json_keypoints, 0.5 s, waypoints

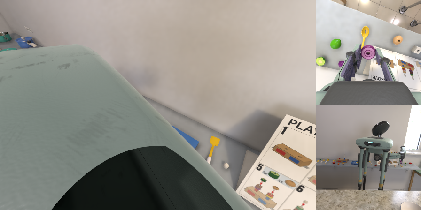R 638 -391 115, 0 -1 -100, -61 79 -1, 38. Base. Camera 202 67 551, 40 59 -70, 83 -56 0
{"arm": {"points": [637.2, -389.5, 235.1, 655.2, -413.6, 115.4, 619.9, -368.1, 114.8]}, "base": [0.0, 0.0, 0.000]}

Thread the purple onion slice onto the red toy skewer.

{"arm": {"points": [616.0, -346.4, 247.1, 631.6, -365.3, 127.2, 601.1, -327.5, 127.1]}, "base": [-0.3, 0.3, 0.000]}
